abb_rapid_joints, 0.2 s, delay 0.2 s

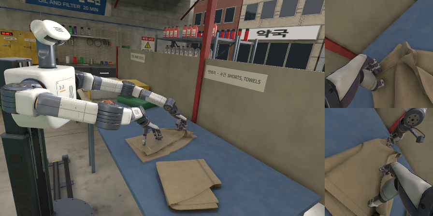R joints 85 5 -105 84 -126 48 -136, 553 138 39, 11 -9 -99, 64 77 0, 96, tips 15 -10 123, 21 104 125, 4 104 125, -13 105 122, -28 100 105. L joints 76 36 -91 48 -122 49 -127, 757 389 19, 1 0 -100, -90 -43 -1, 24, tips 15 -28 124, 21 -66 125, 4 -66 125, -13 -61 122, -28 -63 109. Torso joints 661. Base. Camera 601 -886 580, 1 95 -30, 100 2 8
T_ROB_R: MoveAbsJ [84.6,4.6,-105.4,84.1,-126.3,48.4,-136.1], vmax, fine, tool0;
T_ROB_R: g_MoveTo 96.0;
T_ROB_R: Set_thumb [15.1,-10.2,123.4];
T_ROB_R: Set_index [21.3,104.0,124.8];
T_ROB_R: Set_middle [3.8,104.1,125.1];
T_ROB_R: Set_ring [-12.6,104.9,121.7];
T_ROB_R: Set_little [-27.7,100.0,104.6];
T_ROB_L: MoveAbsJ [76.1,35.7,-90.9,48.2,-122.4,48.9,-127.0], vmax, fine, tool0;
T_ROB_L: g_MoveTo 23.9;
T_ROB_L: Set_thumb [15.1,-27.6,124.2];
T_ROB_L: Set_index [20.7,-66.5,125.2];
T_ROB_L: Set_middle [3.9,-66.4,125.1];
T_ROB_L: Set_ring [-12.7,-61.4,121.6];
T_ROB_L: Set_little [-27.8,-63.0,109.0];
Set_torso [661.2];
Set_base [0.0,0.0,0.0];

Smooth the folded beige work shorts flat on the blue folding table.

T_ROB_R: MoveAbsJ [83.5,4.5,-105.7,82.5,-125.4,47.1,-137.2], vmax, fine, tool0;
T_ROB_R: Set_thumb [15.1,-10.3,123.4];
T_ROB_R: Set_index [21.2,104.0,125.2];
T_ROB_R: Set_middle [3.9,104.3,125.1];
T_ROB_R: Set_ring [-12.5,105.1,121.7];
T_ROB_R: Set_little [-28.5,103.1,102.5];
T_ROB_L: MoveAbsJ [75.8,35.4,-90.9,47.5,-121.9,48.9,-127.5], vmax, fine, tool0;
T_ROB_L: g_MoveTo 24.6;
T_ROB_L: Set_thumb [14.7,-27.1,124.3];
T_ROB_L: Set_index [20.7,-66.1,125.3];
T_ROB_L: Set_middle [3.9,-66.4,125.5];
T_ROB_L: Set_ring [-12.7,-61.5,121.4];
T_ROB_L: Set_little [-27.7,-62.9,109.0];
